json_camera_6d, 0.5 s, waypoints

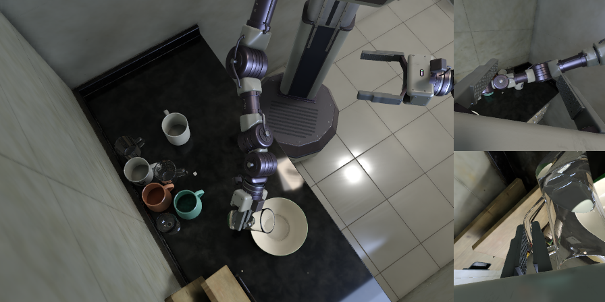R 37 241 1097, -27 90 35, 67 -8 74, 10. L 319 -176 822, -97 -14 21, 22 -89 40, 104. Camera 1304, 0 -30 -95
{"right": {"position": [0.037, 0.241, 1.097], "rotation": [-0.691, -0.428, 0.583, 0.673, -0.084, 0.735], "gripper": 0.010}, "left": {"position": [0.319, -0.176, 0.822], "rotation": [-0.128, -0.430, -0.894, 0.218, -0.891, 0.398], "gripper": 0.104}}

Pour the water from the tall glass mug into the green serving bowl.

{"right": {"position": [0.061, 0.259, 1.095], "rotation": [-0.851, -0.419, 0.316, 0.397, -0.120, 0.910], "gripper": 0.000}, "left": {"position": [0.319, -0.177, 0.822], "rotation": [-0.127, -0.432, -0.893, 0.218, -0.890, 0.399], "gripper": 0.104}}
